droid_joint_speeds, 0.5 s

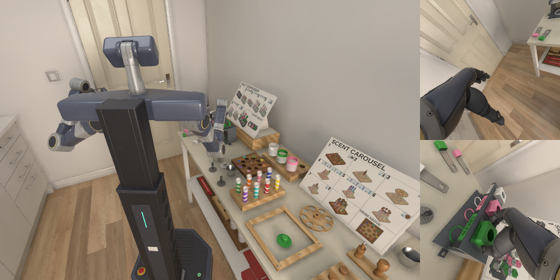R joints 26 37 -15 87 15 -78 -44, 604 -331 151, 20 -38 -90, 88 47 0, 50, tips 14 13 124, 24 77 125, 6 78 125, -10 43 56, -22 41 51. L joints -95 -67 142 121 77 -111 16, 353 368 325, 0 0 -100, -100 0 0, 96, tips 15 12 123, 21 -106 124, 4 -106 125, -13 -107 122, -28 -104 102. Torso joints 600. Base. Camera -736 -350 803, 86 8 -51, 8 -100 -4

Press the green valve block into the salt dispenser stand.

[0.00, 0.00, 0.00, 0.00, 0.00, 0.00, 0.00, 0.44, -0.008, -0.093, 0.027, 0.003, 0.048, 0.011, 0.002, 0.048, 0.015, 0.000, 0.000, 0.000, 0.000, 0.000, 0.000, 0.00, 0.00, 0.00, 0.01, 0.00, 0.00, 0.00, 0.00, 0.000, 0.000, 0.000, 0.000, 0.000, 0.000, 0.000, 0.000, 0.000, 0.000, 0.000, 0.000, 0.000, 0.000, 0.000, 0.001, 0.000, 0.000, 0.000]
